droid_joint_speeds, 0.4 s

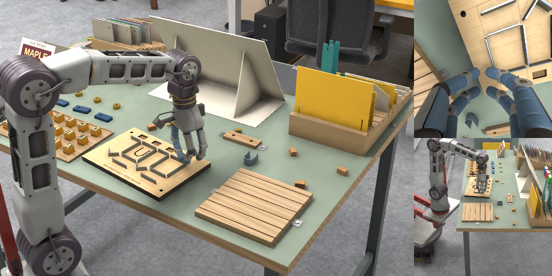R joints -5 -2 107 -4 73 -87, 713 19 902, 2 -6 -100, -5 100 -6, 8, tips 18 -12 146, 18 12 147, -18 12 147, -18 -13 147. Torso joints 111. Base. Camera 124 -1143 1758, 41 74 -53, 87 -50 -3

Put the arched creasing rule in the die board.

[-0.02, 0.39, -0.40, -0.45, -0.10, 1.75, 0.92, 0.000, 0.000, 0.000, 0.000, 0.000, 0.000, 0.000, 0.000, 0.000, 0.000, 0.000, 0.000, 0.000, 0.000, 0.000, 0.000]
